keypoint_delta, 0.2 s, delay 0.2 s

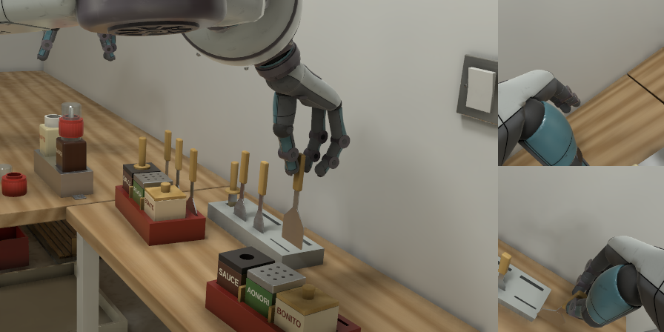R 103 318 1099, 1 100 0, 85 -1 52, 11, tips 30 47 154, 31 72 154, 6 84 154. L -354 251 1608, 0 100 0, -90 0 -44, 119, tips 21 14 152, 30 -130 154, 6 -130 154. Base. Camera 516, 2 29 96, 100 -7 0

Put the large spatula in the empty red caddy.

R522493399512499505492499496t501512496i499491497m500500500 L500500500500501500500501500 B500500500
